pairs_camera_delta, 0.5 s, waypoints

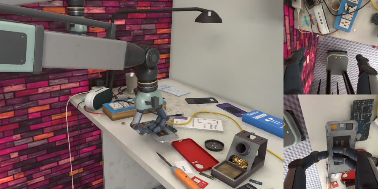R 28 119 827, 7 92 38, 86 -25 45, 8, tips 0 -14 129, 12 11 131, -12 11 131. L -232 -137 977, -1 94 33, 68 25 -69, 126, tips 0 75 145, 12 -74 147, -12 -74 147. Camera 440, 1 -94 -34

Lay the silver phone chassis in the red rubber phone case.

R: position x=+91 y=+22 z=-42 rotation rx=-2.1 ry=+5.3 rz=+5.3 grip=-8 thumb thumb_x=+0 thumb_y=+13 thumb_z=-8 index index_x=+0 index_y=-12 index_z=-7 middle middle_x=+0 middle_y=-12 middle_z=-7
